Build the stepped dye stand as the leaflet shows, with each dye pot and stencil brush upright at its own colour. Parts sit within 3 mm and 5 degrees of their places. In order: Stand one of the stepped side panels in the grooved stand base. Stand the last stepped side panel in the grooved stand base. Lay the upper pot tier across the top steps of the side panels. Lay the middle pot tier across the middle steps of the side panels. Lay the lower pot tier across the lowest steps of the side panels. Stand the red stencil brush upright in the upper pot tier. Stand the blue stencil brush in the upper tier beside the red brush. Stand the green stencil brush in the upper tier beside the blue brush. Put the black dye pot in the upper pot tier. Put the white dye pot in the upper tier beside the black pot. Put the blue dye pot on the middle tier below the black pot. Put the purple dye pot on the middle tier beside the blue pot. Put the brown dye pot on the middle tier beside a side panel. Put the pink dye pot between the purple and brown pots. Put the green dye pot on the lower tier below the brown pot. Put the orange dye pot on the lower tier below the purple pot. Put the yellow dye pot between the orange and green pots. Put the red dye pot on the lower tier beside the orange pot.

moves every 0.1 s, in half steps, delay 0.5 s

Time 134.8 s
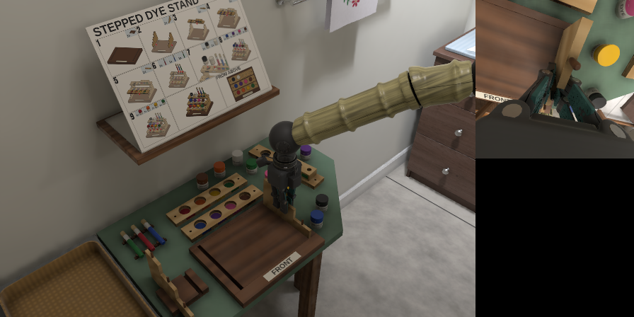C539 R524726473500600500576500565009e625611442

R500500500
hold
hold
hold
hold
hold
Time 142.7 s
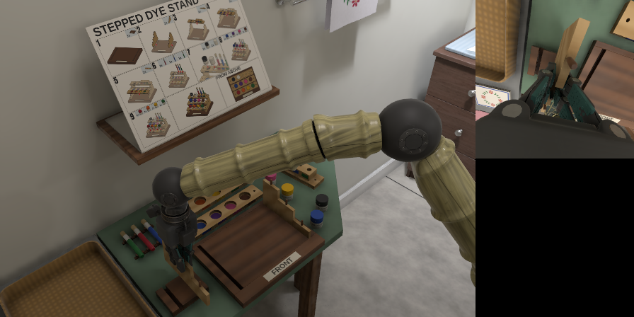C539 R461717422494600493576509564008e579619419

R508510504500500500500
R501508502
hold
R500500500
hold
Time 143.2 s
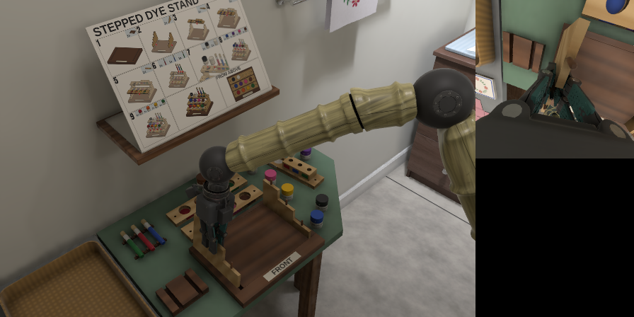C539 R476718433488598485575519563008e595616432

hold
hold
R504504502
R507510505
R505510506
R503508503
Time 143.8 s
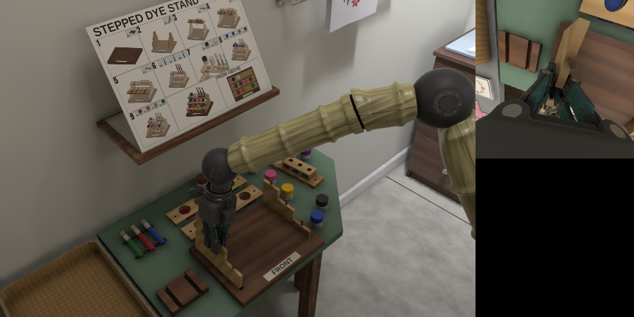C539 R477720433488598485575519563008e595616432

R504504502
R505502503
R504502505
R502502506
R498502504502500496500
R494502502505502493500
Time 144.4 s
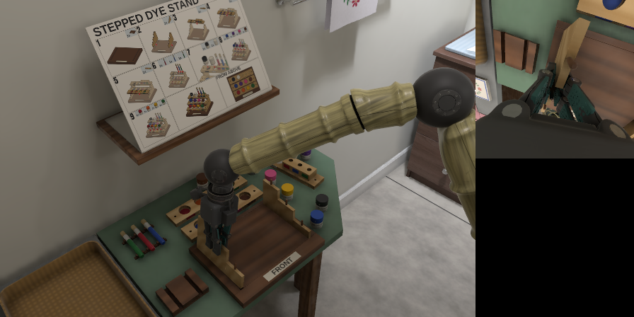C539 R478722434488598485575519563008e595617433

R492506499511502491500
R493506495515500490500
R492510493517500489500
R491514492517500489500
R494512492512500493500
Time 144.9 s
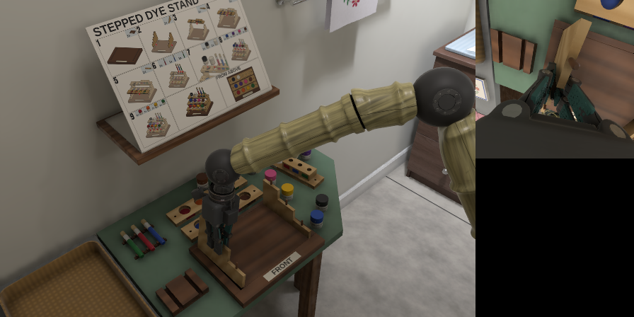C539 R478723435489598485575517564009e594617433

R496510495507500497500
R499506498
R499504498
hold
hold
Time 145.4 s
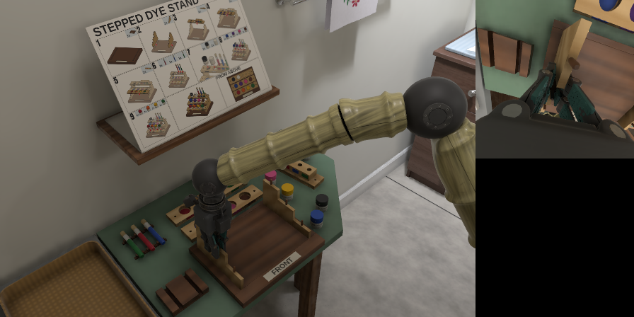C539 R476725433499600498576502565009e585616421

R500502500500500500517
hold
R499500498
hold
R500498500
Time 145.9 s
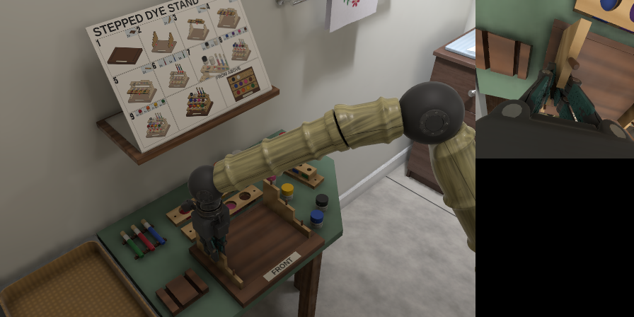C539 R476726433500600501576500564008e584616420

hold
R500490500
R500476500
R500458500
R500446497e516486487
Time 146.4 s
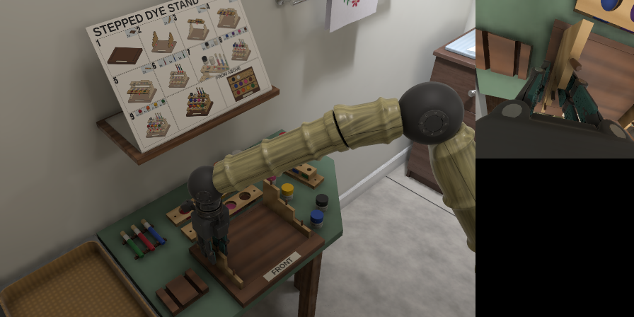C539 R476726432500600501576500565026e584616420

R500446497500506500500e515486483
R499452496498512501500e513488484
R503462500497520503500
R507464502497530503500
R516468510497538503500
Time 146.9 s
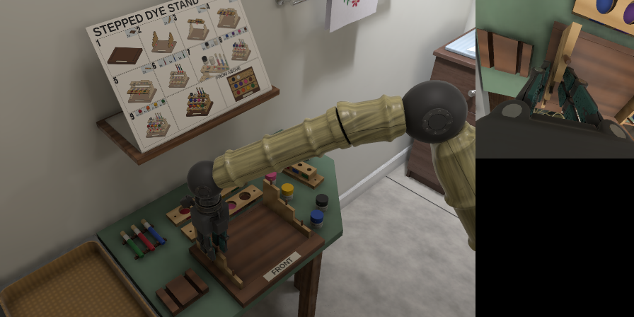C539 R476719433500600501576500565026e587614419

R526476526496544501500
R537484542497546500500
R547494555497548500500
R550496560497550500504e527484491
R554498567499550498500e522486490
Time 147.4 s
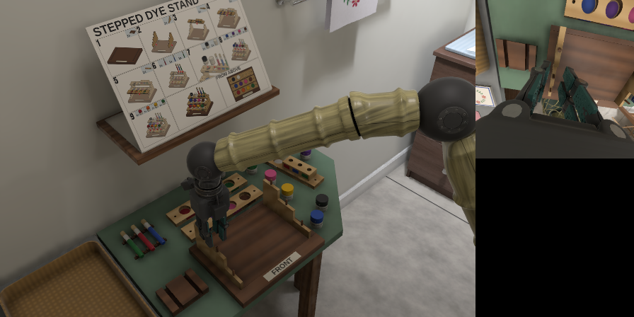C539 R477708433498600499587502549026e591610414

R553500565499550498506e521488491
R551502564497550497500
R551500564497552497504
R550500565499552498500
R551500564499552498504
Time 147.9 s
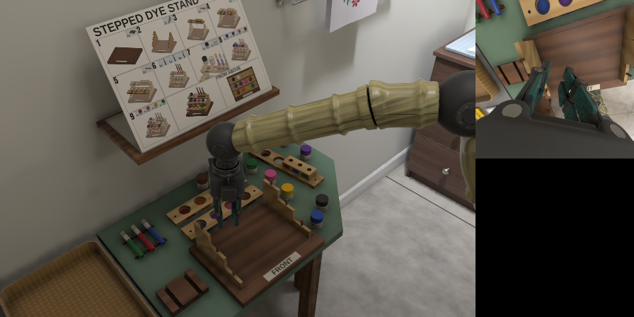C539 R488705446497600497600503505029e599606412

R553502563499550498500e507494489
R550502562499550498504e504496489
R548502559499548498500e501498494
R546506558499546498504
R545508556499546498500
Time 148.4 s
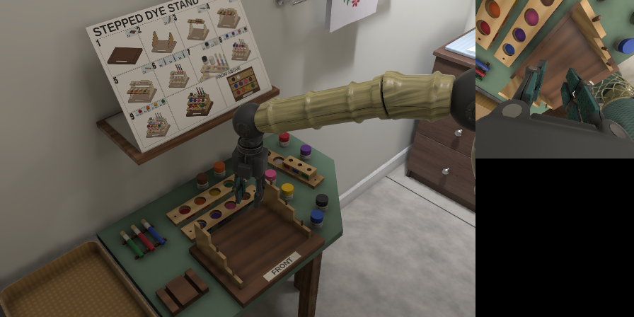C539 R503705464496600496590502457040e604604412

R542510556499546498503
R536512551499542498500
R533516551499542498500
R534520552499546498500e477510500
R536524558502550499500
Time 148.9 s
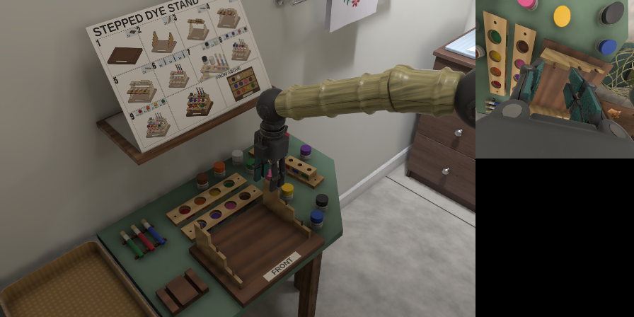C539 R516706481495600496561500421049e605603411

R533526561502552499500
R530528563499552498503
R527532566499554498503
R524534565500554497500
R520532563502554496500e447532517
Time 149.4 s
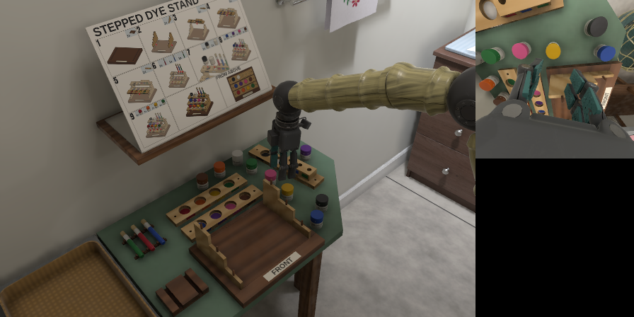C539 R527711496495600497522498402052e600606413

R516530561501552494500e444536520
R510528557501548494500e449538523
R507524551501542494500e454538522
R503520539501534494500
R500512526502524496500
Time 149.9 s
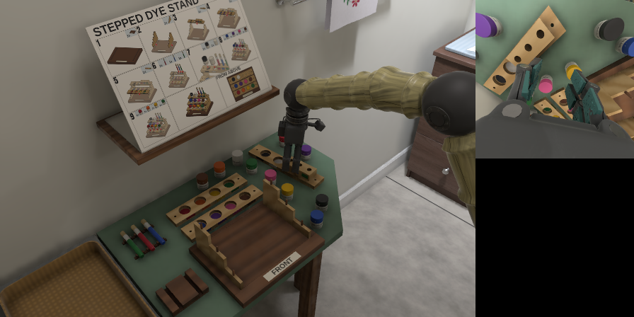C539 R534719514495600499471497404055e590613419

R500506516502514499500
R501502507
R500502503500502500500
hold
hold
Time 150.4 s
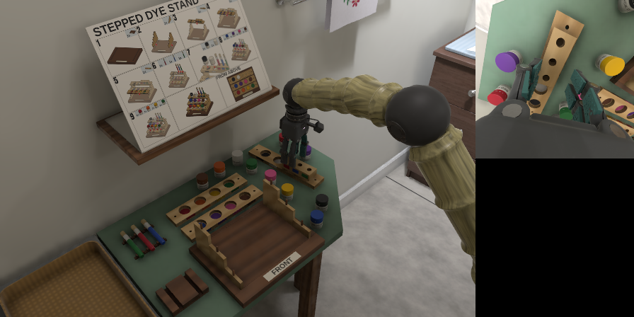C539 R536726527500600500436500423055e579622425

hold
R500512500
R500528500
R500538500
R500536500
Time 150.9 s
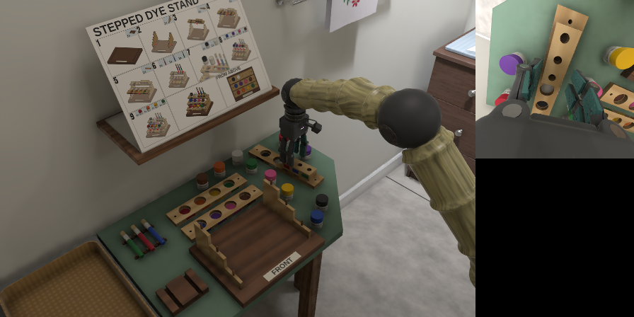C539 R536727529500600500433500426055e578623426

R500526500502502499500
R500514500
R499504498500500500500
hold
hold
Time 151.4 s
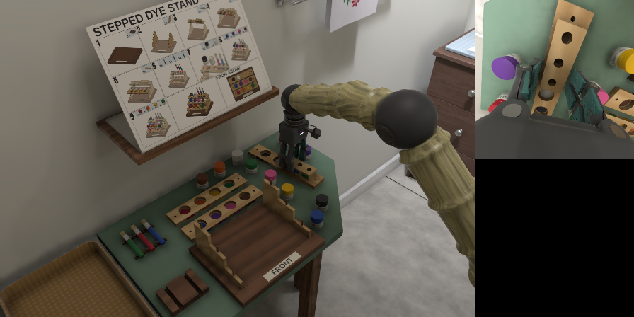C539 R536734529500600500433500426055e577625428

R499498498500500500460
R500498497500500500460
R502500499500500500460
R500500500500500500490
R500500500500500500490
